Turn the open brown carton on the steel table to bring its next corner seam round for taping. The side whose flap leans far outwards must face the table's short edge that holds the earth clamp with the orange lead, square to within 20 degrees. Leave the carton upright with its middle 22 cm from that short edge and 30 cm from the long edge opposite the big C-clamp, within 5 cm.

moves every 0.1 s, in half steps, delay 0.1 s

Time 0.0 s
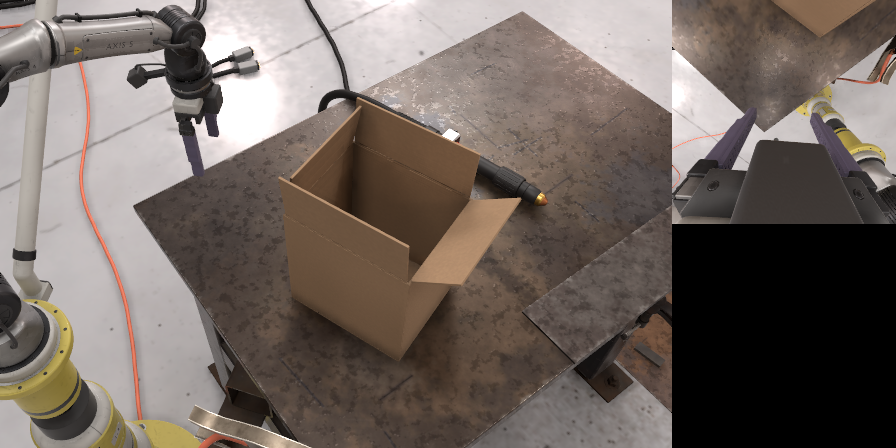C552 R445716454500600500484500401080e393633407

hold
R503490497500494500500
R510476492500486500500
R516464486500478500500
R521456482499472498500
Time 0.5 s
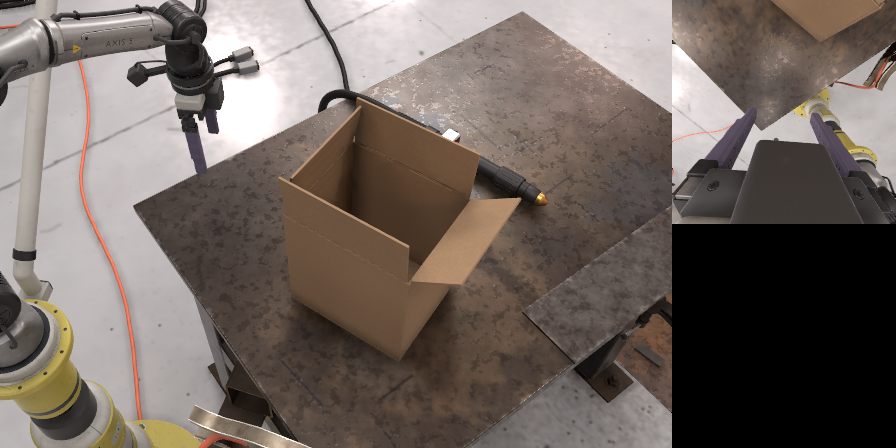C552 R446712453500600500492500400080e393632406

R524452479499468498500
R526452478499466498500
R526456478499466498500
R526460476497466499500
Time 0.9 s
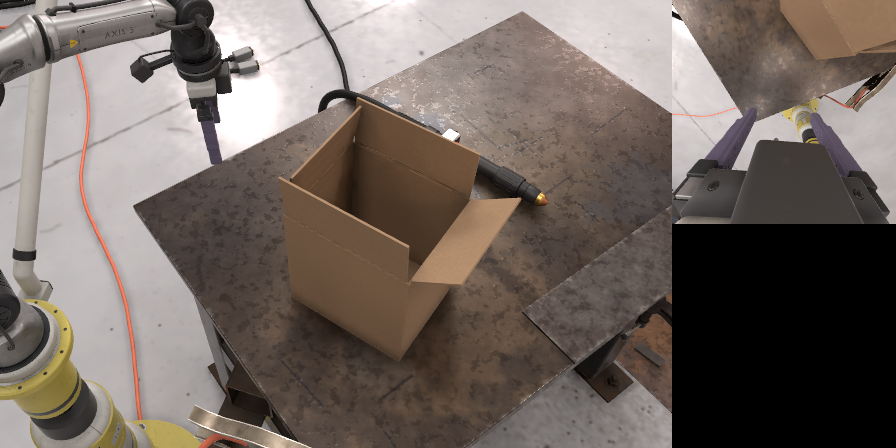C552 R452701449501600500517500401080e394632404

R526462476497464499500
R526466478499464498500
R526470478499464498500
R526472478499464498500
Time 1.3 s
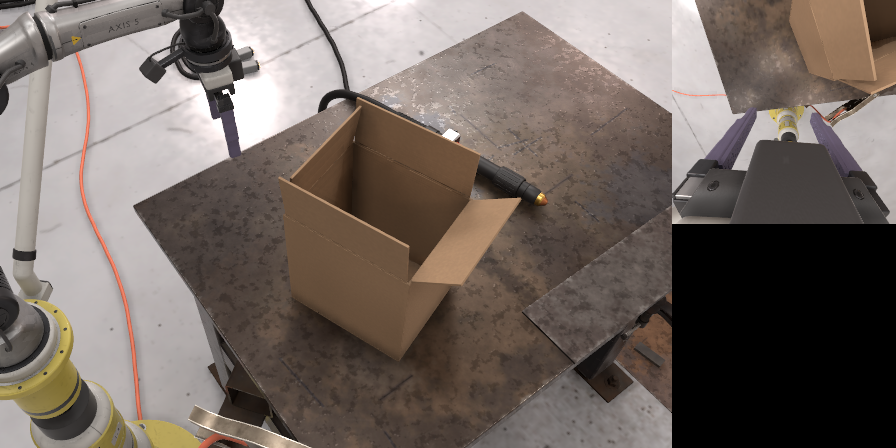C552 R458693444503600500543499410080e395632403

R526476478499464498500
R526478478499466498500
R526480478497466499500
R526482476497464499500
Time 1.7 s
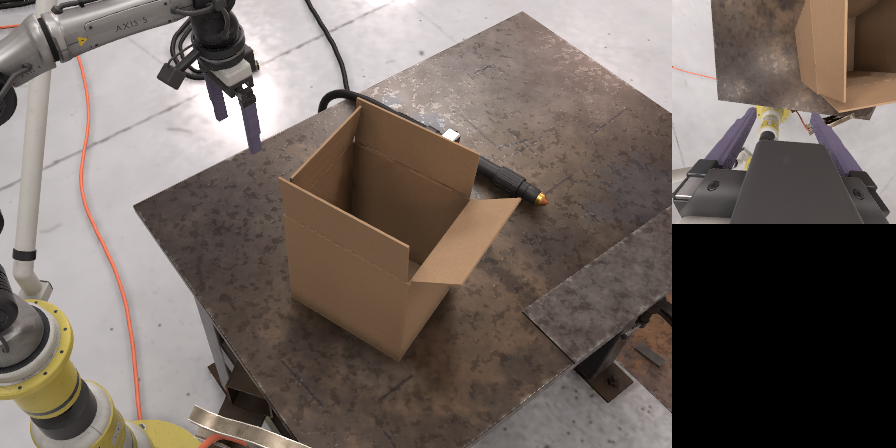C552 R464688439504600501566498425080e398632402

R526486476499464498500
R526486478499464498500
R526488478499464498500
R526490478499466498500
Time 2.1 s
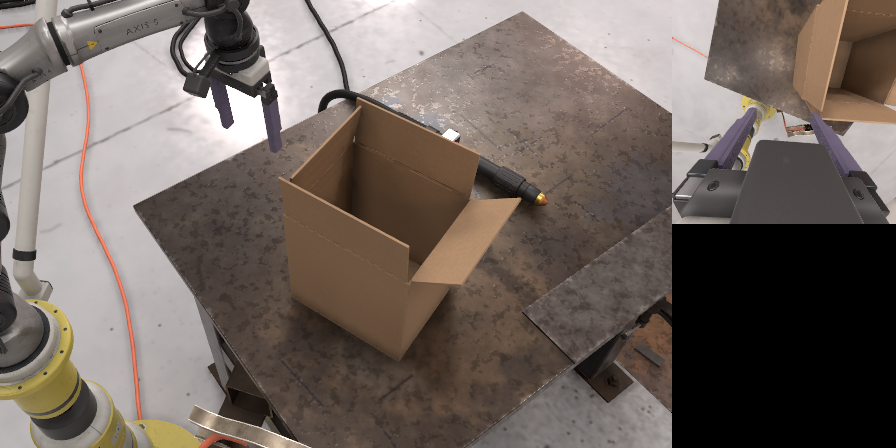C552 R470684434504600501584497446080e402633401

R526492478499466498500
R526494478500464500500
R526496478499464498500
R526496478499464498500
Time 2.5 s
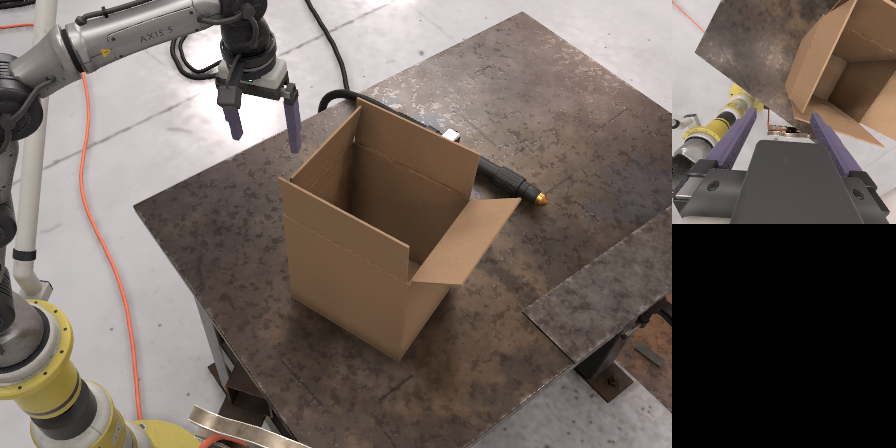C552 R476683429505600502596496471080e406635400

R526498478499466498500
R526500478499466498500
R526500478499464498500
R526502478497464499500
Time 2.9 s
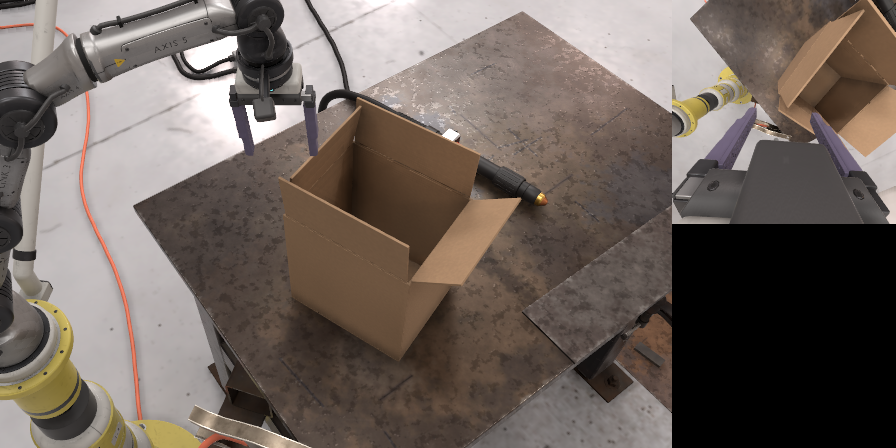C552 R482682423505600503600495501080e412637399

R526504476497464499500
R526506478499464498500
R526506478499466498500
R524506479499466498500
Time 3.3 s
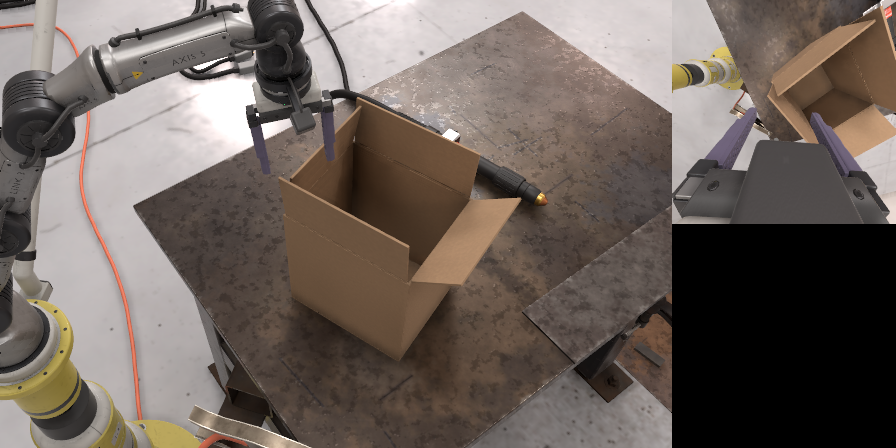C552 R487683419505600504596494526080e415639398

R526506478499464498500
R526508478499464498500
R526510478499464498500
R524510479499464498500
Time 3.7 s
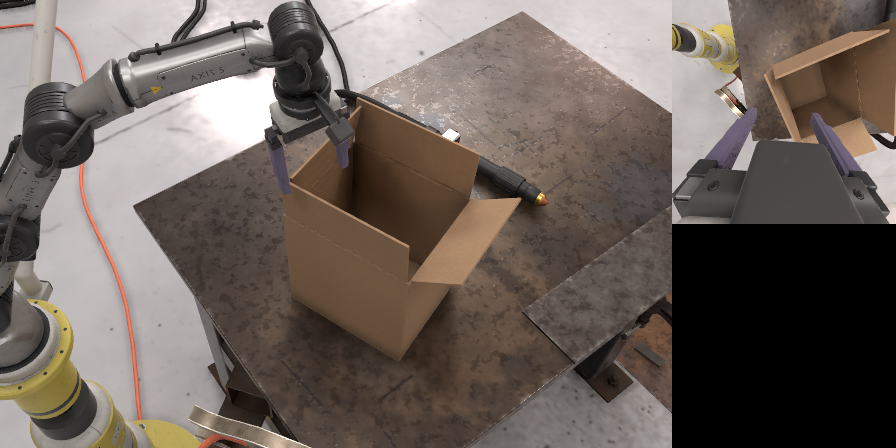C552 R493685414505600505586493551080e420642396

R524510477499466498500
R526510476499466498500
R525510481500468500500
R521510482500472500500
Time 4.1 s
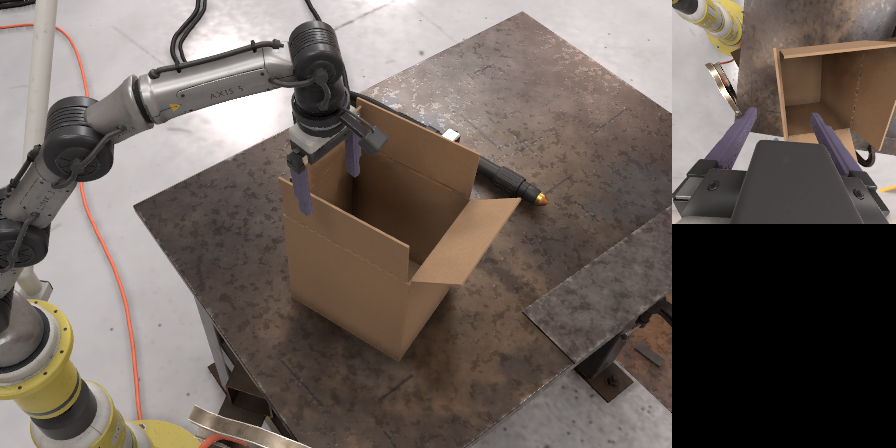C552 R499687409505600506569492572080e426646394

R514508486499478498500
R511504490499484498500
R508504493500490500500
hold
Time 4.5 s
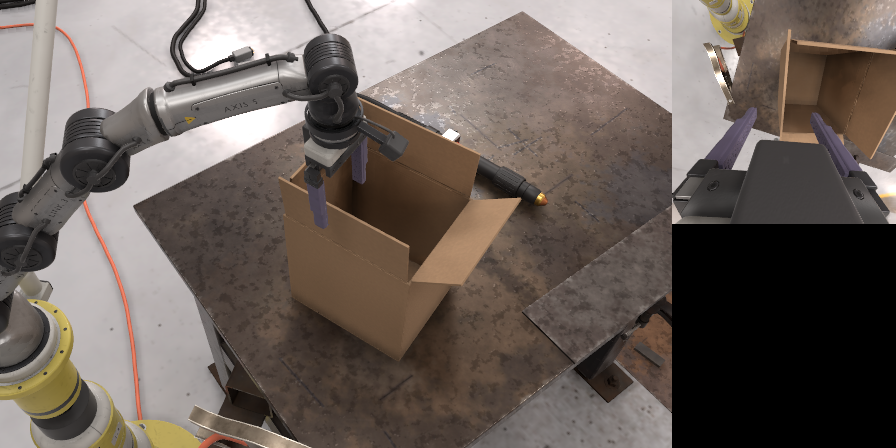C552 R502689406504600506557492582080e430649393

hold
R501504502
R501522502
R503544501498500501500
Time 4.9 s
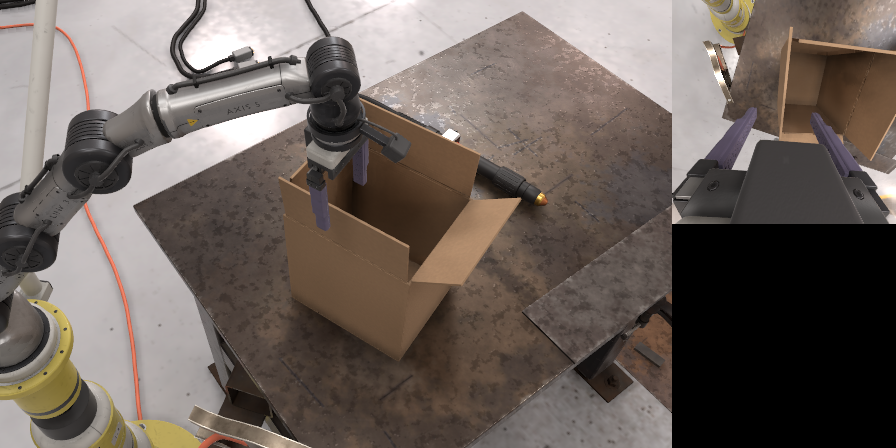C552 R502690406504600507556492582080e431649393

R503564503
R504578505500500500483
R503576503
R503566503500500500474
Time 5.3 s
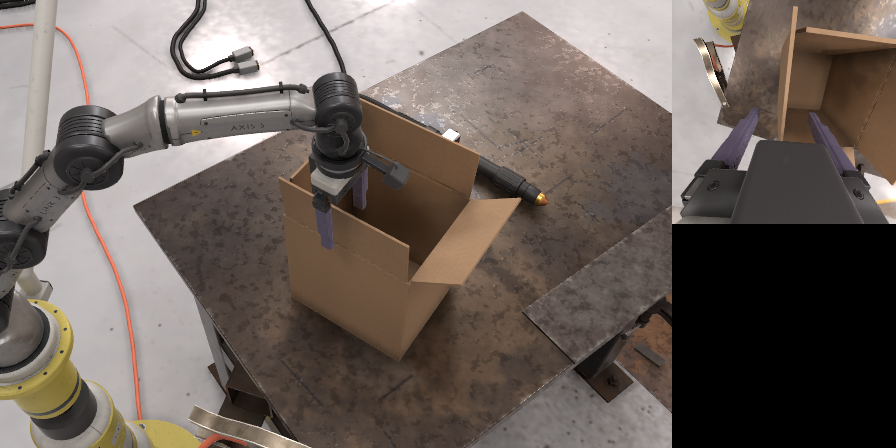C552 R503705407504600506556493582065e429648393

R503550503
R503534501
R501518502
hold
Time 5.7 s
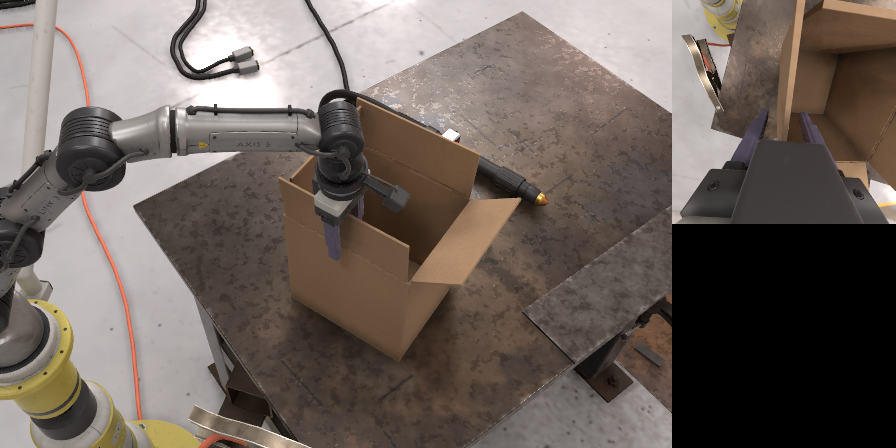C552 R503715407503600506556493582046e429649393

hold
R500500500500500500460
R500500500500500500460
R500500500500500500462
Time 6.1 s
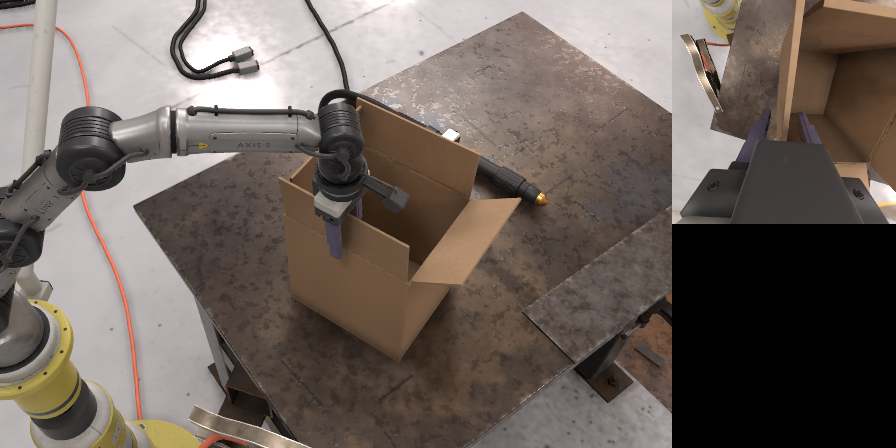C552 R503715407504600506556493582031e429649394

hold
hold
hold
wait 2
R492498507500506500500
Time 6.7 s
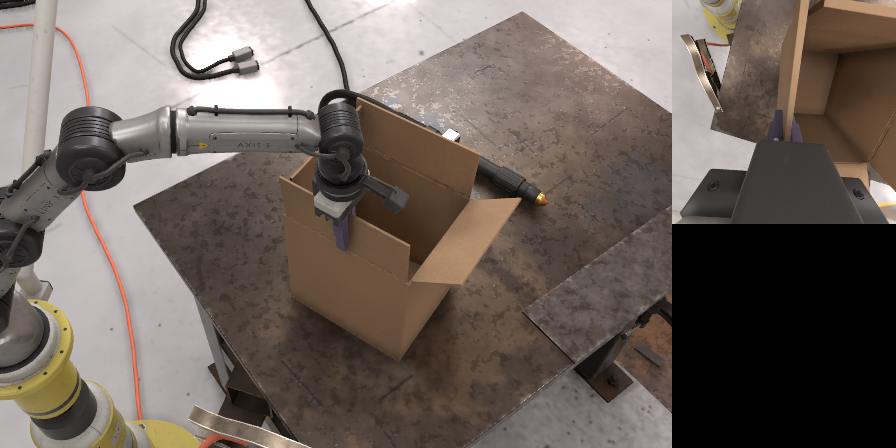C552 R503715407504600506556493582004e429649394

R484498516500514500500
R477498525499522498500
R473498531499528498500
R470498534500534500500
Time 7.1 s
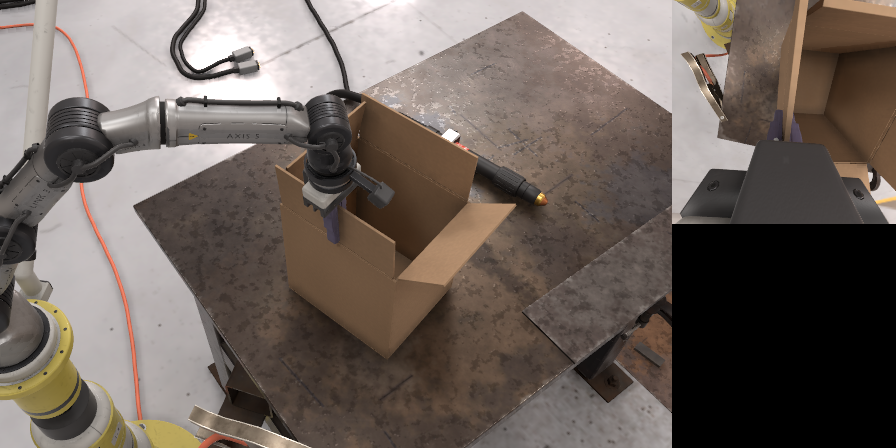C552 R499715412504600505566493574004e426646395

R469496538499536498500
R468496541499536498500
R468498543500536500500
R467498544500536500500
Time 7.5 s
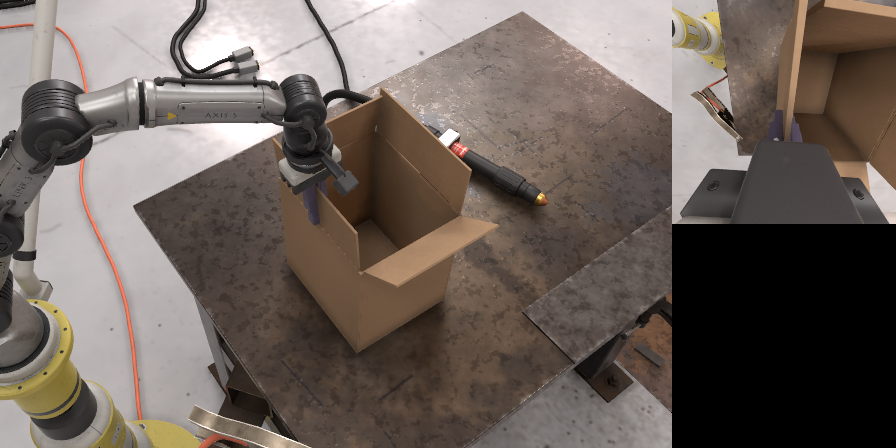C552 R491715421506600504586493550004e418642399

R468498543500536500500
R470498542500536500500
R471498544500536500500
R472498546500538500500
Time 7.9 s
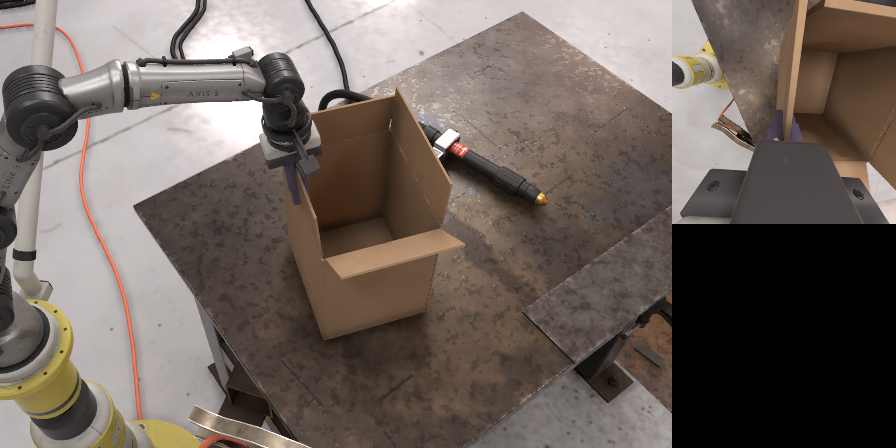C552 R485714430507600502596493527004e414640402

R474498545500538500500
R473498543500536500500
R475498545500536500500
R475498545500536500500
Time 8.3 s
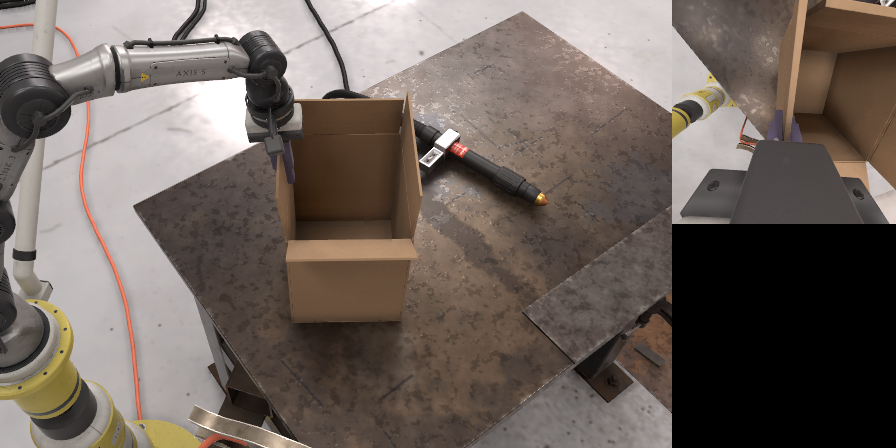C552 R479714440507600500600493499004e411639406

R477498544500536500500
R479498543500538500500
R480500545501538502500
R480500545501536502500
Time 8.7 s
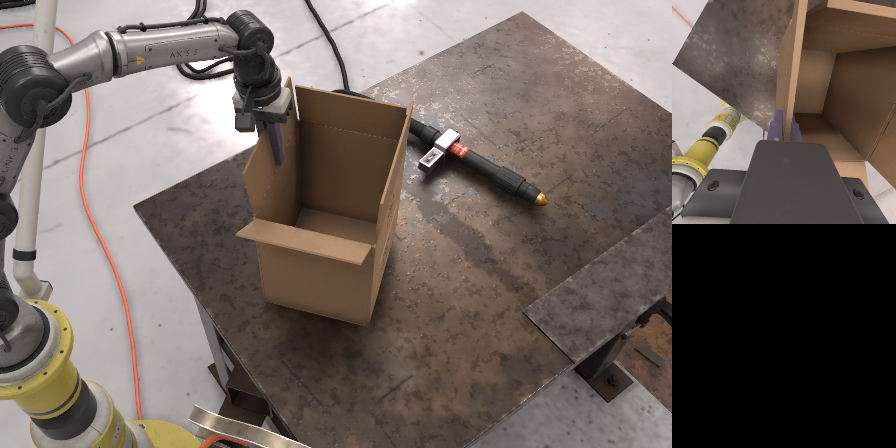C552 R474714450508600498595492470004e409640411

R482500545500536500500
R483500542500536500500
R483500542501536502500
R483500542501536502500
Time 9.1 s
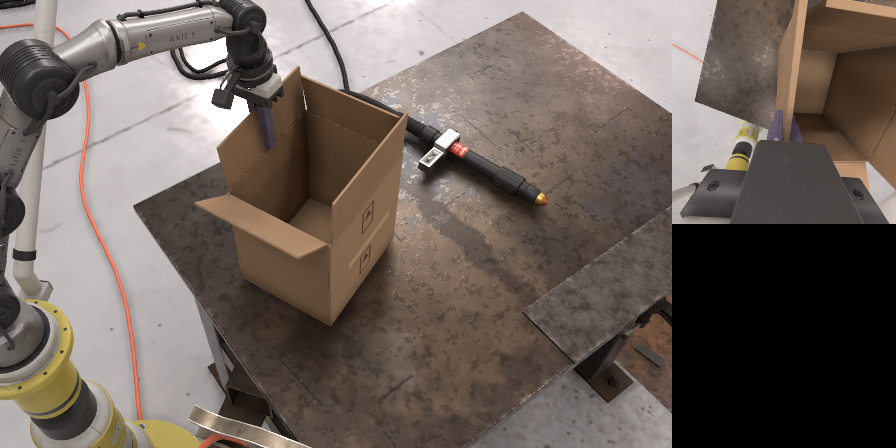C552 R470714460506600496583492444004e409642416

R485500541500536500500
R489500536500532500500
R491500529501526502500
R493500522501520502500
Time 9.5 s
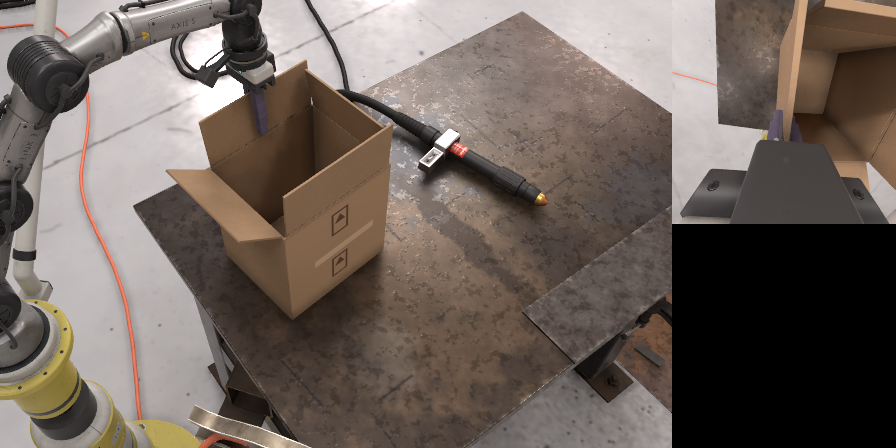C552 R467715468505600495565493425004e410645422

R495500515500514500500
R496498508
R499498503500502500500
hold
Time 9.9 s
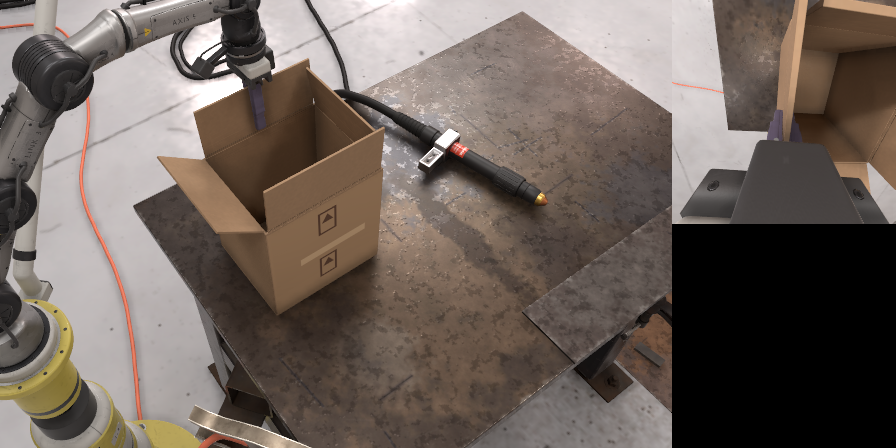C552 R466715471504600494559493419004e410646424

hold
R500500500500500500522
hold
hold
